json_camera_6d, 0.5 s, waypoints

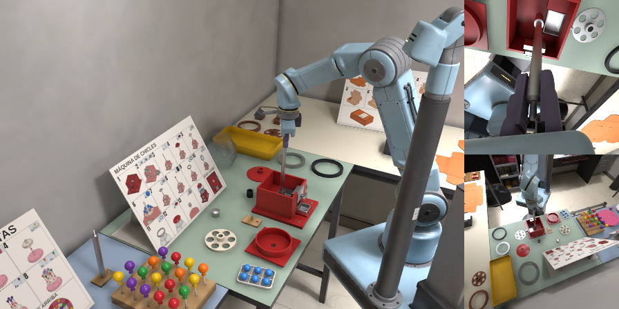R 172 -44 1379, -1 86 50, 6 -50 86, 13. Base. Camera 918, 0 -86 -50
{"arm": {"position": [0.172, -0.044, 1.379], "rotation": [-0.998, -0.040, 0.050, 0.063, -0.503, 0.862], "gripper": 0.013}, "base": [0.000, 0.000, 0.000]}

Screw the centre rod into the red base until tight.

{"arm": {"position": [0.176, -0.042, 1.377], "rotation": [-0.547, -0.429, 0.719, 0.837, -0.274, 0.474], "gripper": 0.000}, "base": [0.000, 0.000, 0.000]}
